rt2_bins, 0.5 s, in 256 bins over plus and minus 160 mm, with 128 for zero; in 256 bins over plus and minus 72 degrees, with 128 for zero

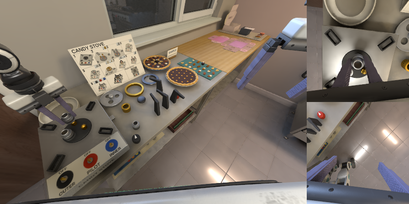R 360 -370 282, 0 0 -100, -34 -94 0, 128. L 405 342 124, 0 0 -100, 79 -61 0, 37. Base. Camera 148 -5 494, 65 -5 -76, -7 -100 0

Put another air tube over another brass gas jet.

0 128 128 128 128 128 128 0 128 128 112 128 128 128 202 128 128 128
